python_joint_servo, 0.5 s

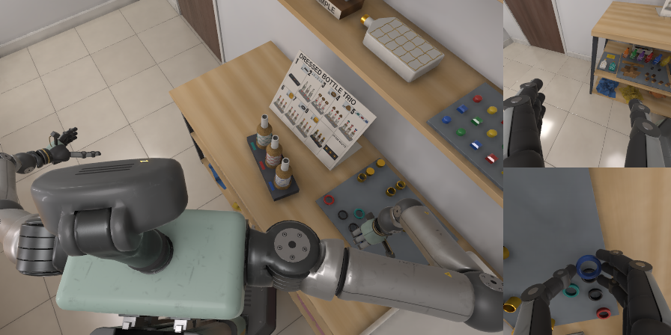R joints 78 104 -118 111 -52 -10 -23, 229 -554 71, 0 0 -100, -42 91 0, 37, tips 0 -25 144, 23 22 146, 0 29 147, -23 22 146. L joints 19 57 -13 42 -58 28 100, 564 575 93, 69 -46 -56, -58 -81 -6, 126, tips 0 76 145, 23 -74 146, 0 -73 147, -23 -74 147. Torso joints 825. Base. Camera -25 -183 1155, 43 5 -90, 5 -100 -3
right.servo_j([1.367, 1.824, -2.062, 1.943, -0.899, -0.183, -0.396])
right.gripper.move(0.037)
right.move_thumb(0.000, -0.025, 0.144)
right.move_index(0.023, 0.022, 0.146)
right.move_middle(0.000, 0.029, 0.147)
right.move_ring(-0.023, 0.022, 0.146)
left.servo_j([0.334, 0.998, -0.234, 0.741, -1.015, 0.488, 1.747])
left.gripper.move(0.126)
left.move_thumb(0.000, 0.076, 0.145)
left.move_index(0.023, -0.074, 0.146)
left.move_middle(0.000, -0.073, 0.147)
left.move_ring(-0.023, -0.074, 0.147)
torso.move(0.825)
base.move(0.000, 0.000, 0.000)

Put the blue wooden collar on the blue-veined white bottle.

right.servo_j([1.454, 1.688, -1.794, 2.102, -1.266, -0.156, -0.042])
right.gripper.move(0.022)
right.move_thumb(0.000, -0.020, 0.143)
right.move_index(0.023, 0.021, 0.146)
right.move_middle(0.000, 0.020, 0.145)
left.move_thumb(0.000, 0.075, 0.145)
left.move_index(0.023, -0.074, 0.147)
